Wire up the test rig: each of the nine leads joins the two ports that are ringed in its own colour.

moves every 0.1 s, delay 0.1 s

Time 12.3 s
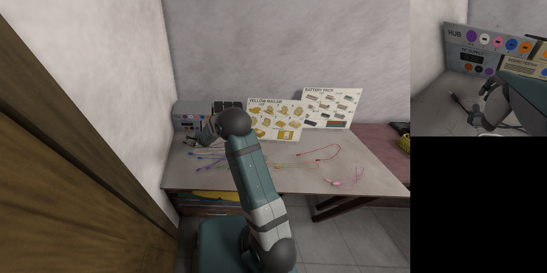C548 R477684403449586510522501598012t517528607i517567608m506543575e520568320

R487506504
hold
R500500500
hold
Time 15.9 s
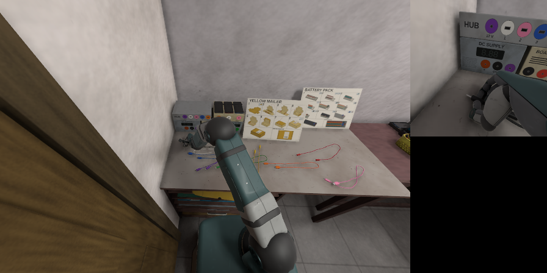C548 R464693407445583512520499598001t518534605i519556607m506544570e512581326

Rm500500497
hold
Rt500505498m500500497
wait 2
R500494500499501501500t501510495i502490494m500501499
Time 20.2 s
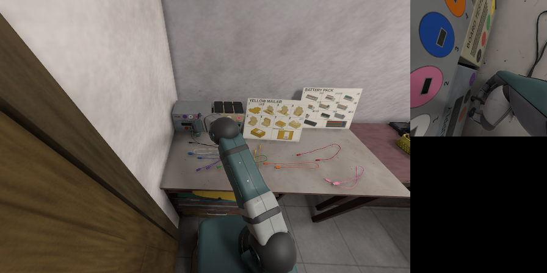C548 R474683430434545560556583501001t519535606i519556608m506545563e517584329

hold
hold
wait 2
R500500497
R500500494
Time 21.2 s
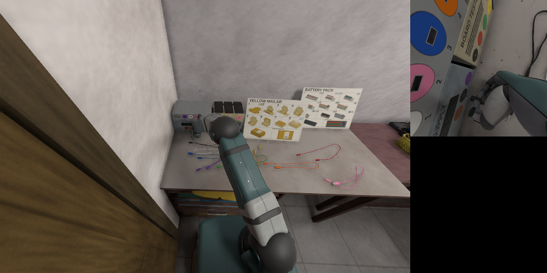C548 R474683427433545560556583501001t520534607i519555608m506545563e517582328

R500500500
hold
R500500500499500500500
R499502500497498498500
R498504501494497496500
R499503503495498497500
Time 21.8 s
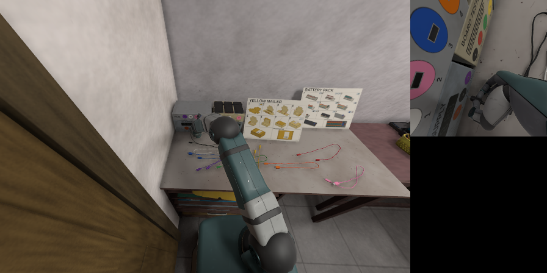C548 R474684427433548557558581500001t520534607i519555608m506545563e517583328

R500501504
R500500505
R500499504
R501498503500500500500
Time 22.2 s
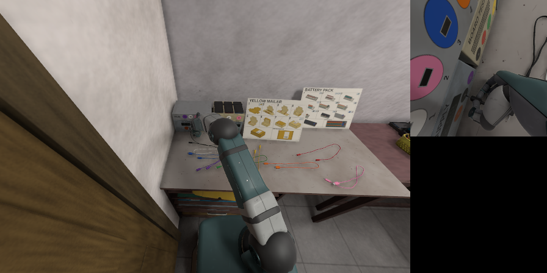C548 R474685428434551555560580498001t520534607i519555608m506545563e516585329

R502496504
hold
R501498504
hold
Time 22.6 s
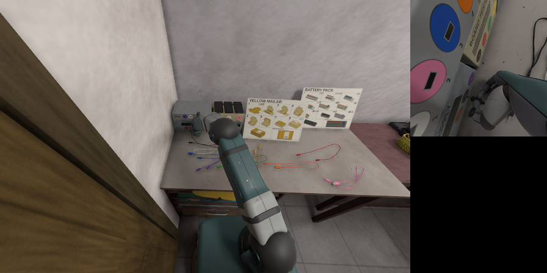C548 R474684429434551555560580497001t519534607i519555608m506545563e516585330

hold
hold
hold
Rt501519490
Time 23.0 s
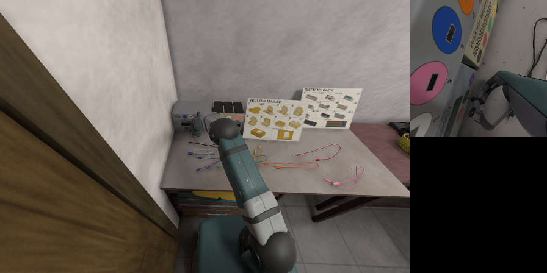C548 R475684429434551555560580497001t519534607i519555608m506545563e517585330

hold
Rt501520488i504482488
hold
hold
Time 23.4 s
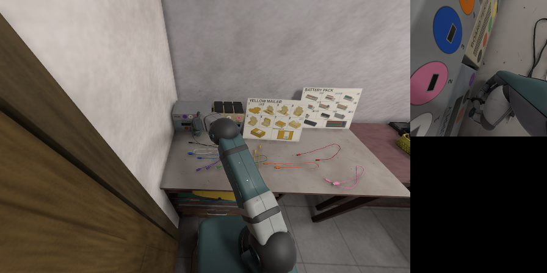C548 R475684429434551555560580497001t519535607i519556608m506545563e517585330

R499500499
R499500496
R499500493
R500499493
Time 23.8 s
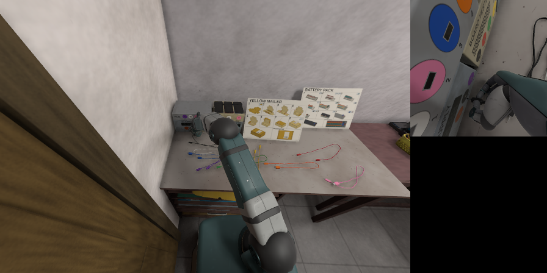C548 R474684428434551555560580498000t519535607i519556609m506545563e517585329

R500499495
hold
hold
hold
hold
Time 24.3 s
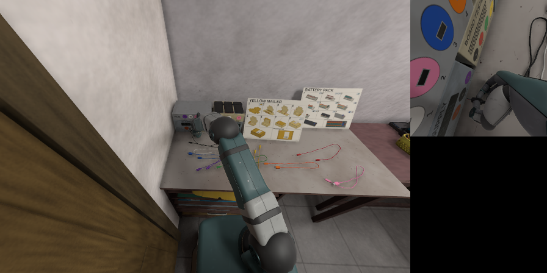C548 R474684426434551555560580498000t519535607i519556609m506545563e516583328

R501500500501501501500
R501500500502503503500
R502500500504506505500
R502500500505507507500
R502500500504506506500
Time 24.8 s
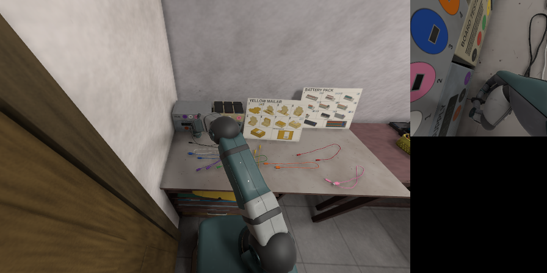C548 R475684426434548558558582498000t519535607i519556609m506545563e517582328

R502499500502505504500
R501499500501503502500
hold
hold
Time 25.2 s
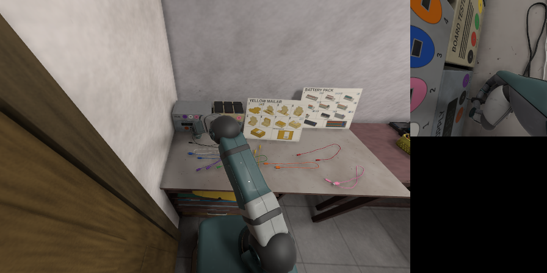C548 R475683427436540566551586497000t519535607i519556609m506545563e517581328

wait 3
R501501503501499499500
R501501505501497498500
R501500506
R500499505
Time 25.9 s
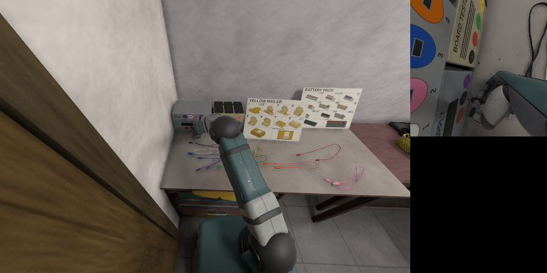C548 R476683427436540565552586498000t519535607i519556609m506545563e517582328

R500499504
R500500504
R499500504
R498501504
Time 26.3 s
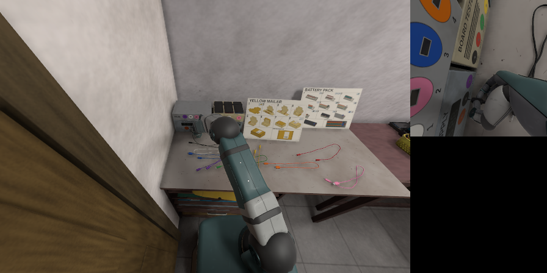C548 R476683429435541564553585499000t518535607i519556609m506545563e517583329

R497501503
R496501504
hold
R498501504
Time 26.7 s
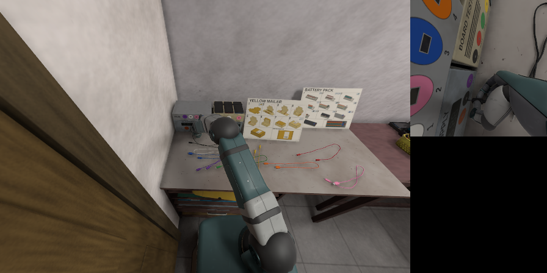C548 R475684429435541564553585499000t517535607i519556609m506545563e517584329

hold
hold
hold
hold
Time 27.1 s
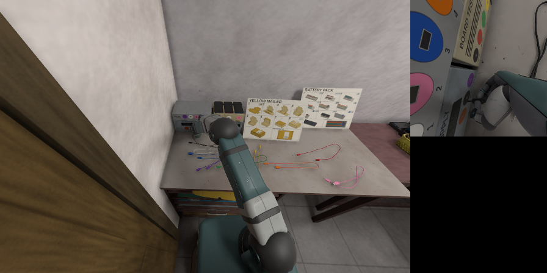C548 R474684430435541564553585499000t516535606i519556609m506545563e516585329

hold
hold
hold
hold
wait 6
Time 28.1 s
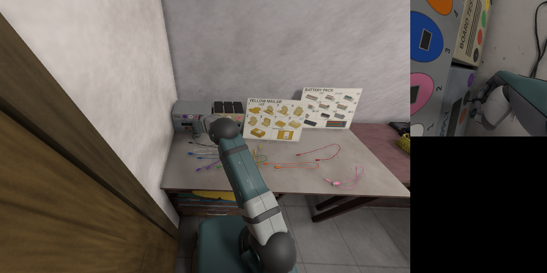C548 R474684430435541564553585499000t516535606i519556609m506545563e516585329

hold
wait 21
R499499500
R499499497
R500500494
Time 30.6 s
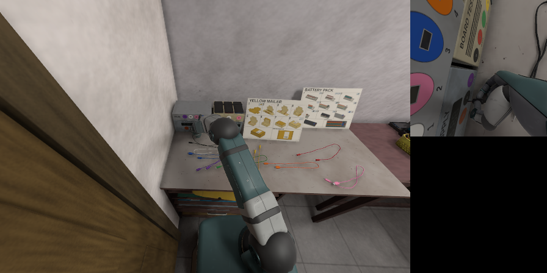C548 R474684430435541564553585499000t517535607i519556609m506545563e516584329

R500500493
R500500495
R500500498500499500500
hold
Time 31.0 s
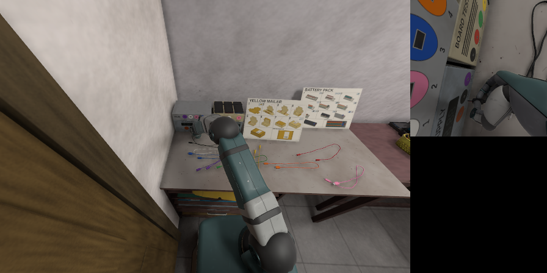C548 R474684428435540564552585499000t517535607i519556609m506545563e516583328

hold
R500500500500500500500
hold
hold
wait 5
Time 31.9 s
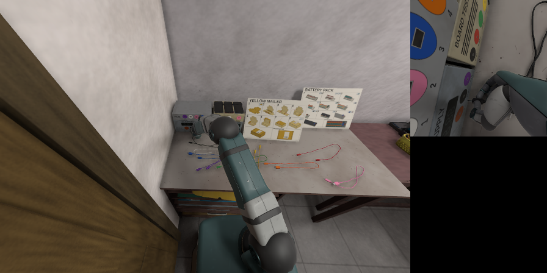C548 R474684427435541564553585500000t517535607i519556609m506545563e516583328

hold
hold
hold
hold
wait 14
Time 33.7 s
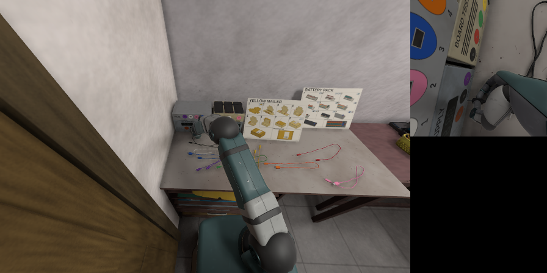C548 R474684427435541564553585500000t517535607i519556609m506545563e516583328

hold
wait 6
R502497499499501500500
R505495499498503501500
R506494499497503501500
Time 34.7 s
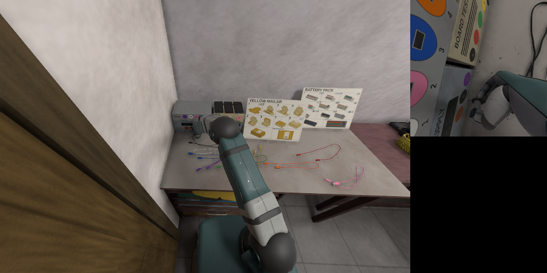C548 R474684427435541564553585499000t517535607i519556609m506545563e516583328

R505495499497503501500
R503497499
hold
R501500500500500500500
